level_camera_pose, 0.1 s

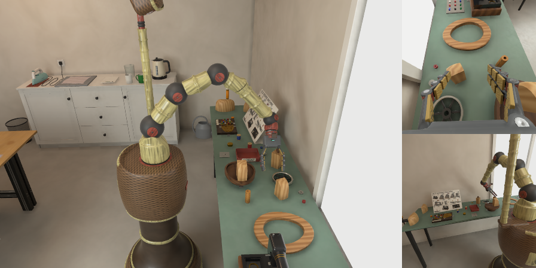R 365 926 1291, -3 75 -66, -100 -1 3, 92. Base. Camera 1083, -1 48 88, 100 3 0
R591731573497575434400499503092 B500500500

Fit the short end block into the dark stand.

R594733572512575435402499482092
